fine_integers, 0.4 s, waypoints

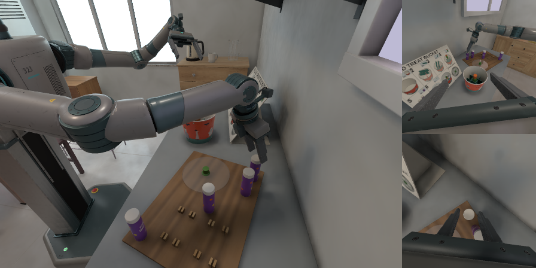R 892 -275 138, 34 11 -93, 30 -95 0, 55. L 690 270 353, 27 -81 -52, -89 -41 18, 128. Base. Camera 676 -727 544, 5 82 -57, 100 -8 -3
89213,-27479,13777,-30023,-4613,-5584,5475,69043,27014,35268,19817,-11363,9513,12800,0,0,0

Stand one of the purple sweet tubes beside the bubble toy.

89160,-27469,11257,-30015,-4601,-5601,5475,69076,26982,35255,19827,-11372,9509,12800,-1,-5,-1
